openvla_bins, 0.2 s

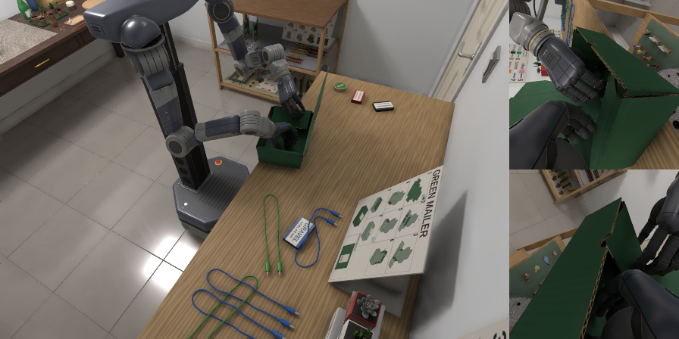R 117 -85 1136, 47 69 54, 39 -72 58, 26, tips 14 26 125, 20 65 124, 4 69 125, -13 70 122, -27 73 109. L 173 -231 1176, 69 59 42, 27 -75 60, 59, tips 15 -10 125, 20 -86 125, 4 -84 125, -13 -84 121, -27 -83 111. Base. Camera 848, -5 -63 -77

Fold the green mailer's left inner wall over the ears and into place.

128 128 128 128 128 128 78 128 128 128 128 128 128 128 128 128 128 128 128 128 128 128 129 132 135 130 124 131 161 128 128 128 129 128 128 128 128 128 128 128 128 128 128 128 128 128 128
